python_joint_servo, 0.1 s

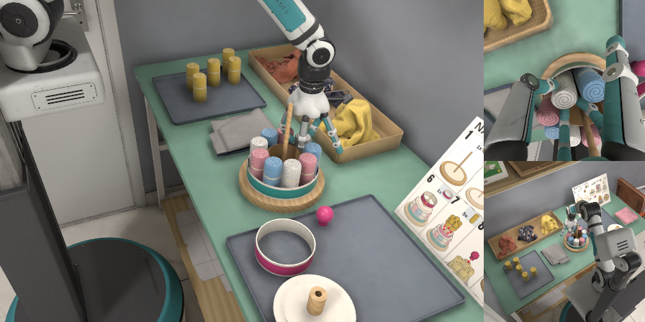R joints 19 53 85 0 42 145, 632 -195 903, 0 -1 -100, -96 -28 1, 42, tips 0 -29 146, 97 -32 142, 17 24 146, -17 23 146, -91 -29 145. Torso joints 783. Base. Camera 91 -933 1574, 34 69 -65, 91 -42 3
arm.servo_j([0.327, 0.923, 1.491, -0.009, 0.728, 2.538])
arm.gripper.move(0.042)
arm.move_thumb(0.000, -0.029, 0.146)
arm.move_index(0.097, -0.032, 0.142)
arm.move_middle(0.017, 0.024, 0.146)
arm.move_ring(-0.017, 0.023, 0.146)
arm.move_little(-0.091, -0.029, 0.145)
torso.move(0.783)
base.move(0.000, 0.000, 0.000)

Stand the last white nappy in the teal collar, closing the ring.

arm.gripper.move(0.047)
arm.move_thumb(0.000, -0.031, 0.146)
arm.move_index(0.098, -0.032, 0.142)
arm.move_middle(0.018, 0.026, 0.146)
arm.move_ring(-0.020, 0.026, 0.146)
arm.move_little(-0.093, -0.030, 0.144)
